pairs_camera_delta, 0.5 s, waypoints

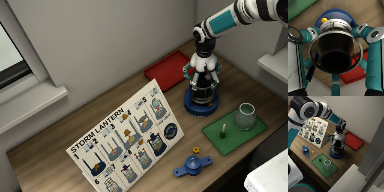R 245 -72 1160, 12 61 78, -60 -58 55, 101, tips 0 -60 146, 55 -19 147, 34 46 147, -34 47 147, -56 -19 147. Base. Camera 1065, -12 -61 -78

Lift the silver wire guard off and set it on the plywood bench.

position x=-23 y=-79 z=-121 grip=-15 thumb thumb_x=+0 thumb_y=+7 thumb_z=+0 index index_x=-16 index_y=+6 index_z=-2 middle middle_x=-9 middle_y=-13 middle_z=-2 ring ring_x=+10 ring_y=-13 ring_z=-2 little little_x=+16 little_y=+6 little_z=-2
